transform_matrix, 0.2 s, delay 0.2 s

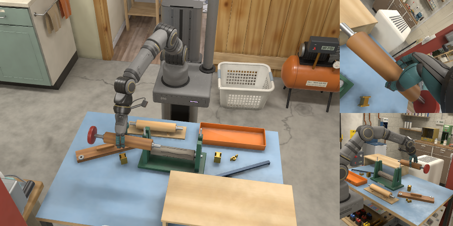R 629 -119 1056, -1 -4 -100, 100 -3 0, 34, tips 12 14 105, 20 61 105, 5 61 106. Base. Camera 1471 199 2024, -72 -12 -68, -16 99 0
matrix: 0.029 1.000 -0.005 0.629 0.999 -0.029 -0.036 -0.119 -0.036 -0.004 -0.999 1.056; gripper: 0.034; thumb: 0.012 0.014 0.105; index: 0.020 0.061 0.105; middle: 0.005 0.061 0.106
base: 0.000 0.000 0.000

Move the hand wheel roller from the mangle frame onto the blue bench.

matrix: 0.030 1.000 0.001 0.660 0.998 -0.030 -0.047 -0.177 -0.047 0.002 -0.999 0.944; gripper: 0.019; thumb: 0.013 0.036 0.100; index: 0.019 0.049 0.102; middle: 0.005 0.048 0.102
